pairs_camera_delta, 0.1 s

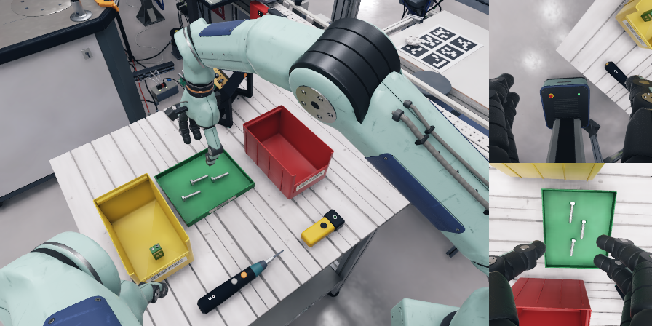R -111 -41 866, -8 67 74, -55 -65 52, 70, tips 0 -47 175, 15 46 177, -15 46 176. L -160 285 518, 2 62 79, 18 -77 61, 152, tips 0 92 177, 15 -91 178, -15 -91 178. Camera 1592, -2 -62 -79

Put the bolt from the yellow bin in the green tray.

done
